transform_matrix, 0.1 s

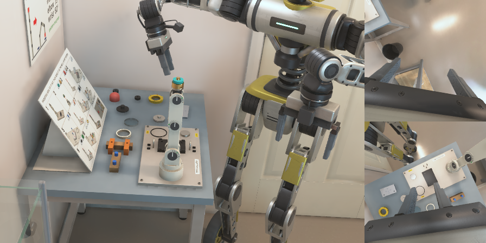R 301 -314 303, -7 37 -93, 93 35 7, 40. L 528 235 353, 0 0 -100, 0 100 0, 110. Base. Camera 1469 452 936, -74 -44 -51, -55 83 8
right matrix: -0.348 0.935 -0.070 0.301 0.860 0.348 0.373 -0.314 0.373 0.070 -0.925 0.303; gripper: 0.040
left matrix: -1.000 0.000 0.000 0.528 0.000 1.000 -0.001 0.235 0.000 -0.001 -1.000 0.353; gripper: 0.110
base: 0.000 0.000 0.000

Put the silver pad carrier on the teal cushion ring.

right matrix: -0.485 0.865 -0.132 0.275 0.801 0.499 0.331 -0.337 0.352 0.055 -0.934 0.259
left matrix: -1.000 0.000 0.000 0.528 0.000 1.000 0.000 0.235 0.000 0.000 -1.000 0.353
